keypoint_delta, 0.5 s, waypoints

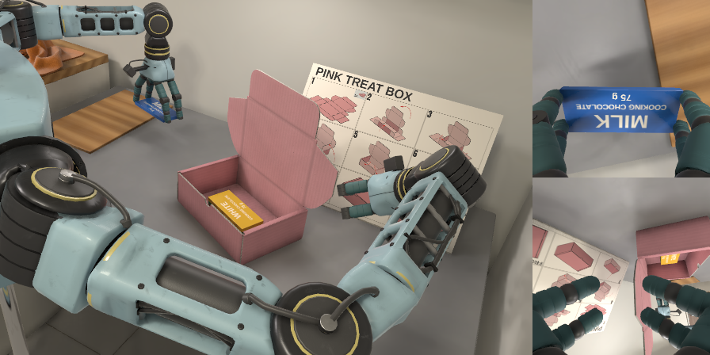R 220 463 677, -25 68 69, -94 0 -35, 37, tips 19 -26 111, 19 26 111, -19 27 111, -19 -26 110. L -218 550 1144, 0 100 1, -72 -1 69, 112, tips 19 68 130, 19 -68 130, -19 -68 130, -19 68 130. Base. Camera 633, 6 54 84, 99 -11 0

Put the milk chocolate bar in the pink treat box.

R500500500497500498505500501t500500500i500500500m500500500r500499500 L614482308519501506482500492t500482505i500528506m500528506r500475506 B500500500
